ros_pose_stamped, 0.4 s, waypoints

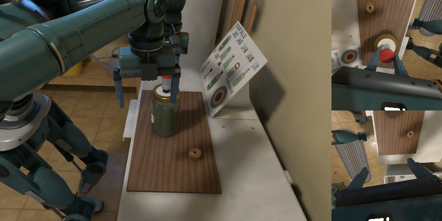R 440 -196 293, 0 -1 -100, 98 20 0, 110. L 482 3 255, 0 1 -100, -100 5 0, 39. Base. Camera 483 -623 608, 0 78 -63, 100 3 4
right_pose: {position: {x: 0.4400, y: -0.1962, z: 0.2927}, orientation: {x: 0.634, y: 0.773, z: -0.001, w: 0.004}}
right_gripper: {position: 0.1100}
left_pose: {position: {x: 0.4818, y: 0.0027, z: 0.2554}, orientation: {x: -0.689, y: 0.725, z: 0.003, w: 0.001}}
left_gripper: {position: 0.0387}
base: {forward: 0.0000, left: 0.0000, turn_left: 0.000}

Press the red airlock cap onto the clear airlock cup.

right_pose: {position: {x: 0.4399, y: -0.1962, z: 0.2927}, orientation: {x: 0.634, y: 0.773, z: -0.002, w: 0.004}}
left_pose: {position: {x: 0.4819, y: 0.0026, z: 0.2558}, orientation: {x: -0.689, y: 0.725, z: 0.004, w: 0.001}}
left_gripper: {position: 0.0507}
base: {forward: -0.0002, left: 0.0000, turn_left: 0.000}
